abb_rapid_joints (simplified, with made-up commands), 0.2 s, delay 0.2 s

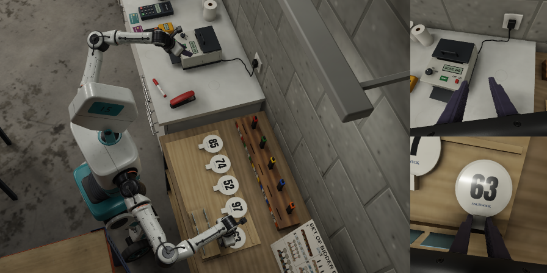R joints 109 95 -119 97 88 -83 -165, 327 -556 22, -4 1 -100, -22 -98 0, 26. L joints 130 45 -108 88 89 -78 -131, 618 291 360, 61 8 -79, 13 -99 0, 44. Torso joints 341. Base. Camera -90 -935 2058, 28 39 -88, 86 -51 4
T_ROB_R: MoveAbsJ [109.0,95.3,-119.0,97.1,87.6,-82.7,-165.1], v10, fine, tool0;
T_ROB_R: g_MoveTo 25.7;
T_ROB_L: MoveAbsJ [129.9,45.3,-107.6,87.9,88.7,-77.5,-131.1], v10, fine, tool0;
T_ROB_L: g_MoveTo 44.1;
Set_torso [341.3];
Set_base [0.0,0.0,0.0];

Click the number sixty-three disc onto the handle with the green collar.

T_ROB_R: MoveAbsJ [109.6,95.8,-117.6,97.8,87.6,-84.0,-164.9], v50, fine, tool0;
T_ROB_R: g_MoveTo 0.0;
T_ROB_L: MoveAbsJ [129.9,45.3,-107.6,88.0,88.7,-77.5,-131.1], v10, fine, tool0;
